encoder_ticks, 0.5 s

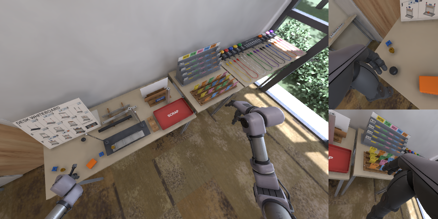R joints 8 35 117 30 -84 15, 500 -400 351, 0 0 -100, 100 0 0, 96, tips 15 -12 123, 26 105 124, 5 106 125, -16 106 122, -40 102 103. L joints -48 46 102 -2 -66 124, 154 589 120, 0 0 -100, 1 -100 0, 40, tips 15 -19 125, 23 -74 126, 5 -74 126, -11 -40 66, -27 -38 60. Torso joints 597. Base. Head 0 63. Camera 223 0 950, 45 0 -89, 0 -100 0
2140,2444,3380,2391,1092,2220,96,15,-12,123,26,105,124,5,106,125,-16,106,122,-40,102,103,1497,2570,3213,2023,1300,3458,40,15,-19,125,23,-74,126,5,-74,126,-11,-40,66,-27,-38,60,597,0,0,2048,2048,2765

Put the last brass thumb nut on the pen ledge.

2140,2443,3380,2390,1092,2220,96,15,-12,123,26,105,124,5,106,125,-16,106,122,-40,102,103,1644,2677,3021,2269,1270,3472,40,15,-19,125,23,-74,125,5,-74,125,-12,-40,66,-27,-38,59,597,0,0,2048,2047,2765
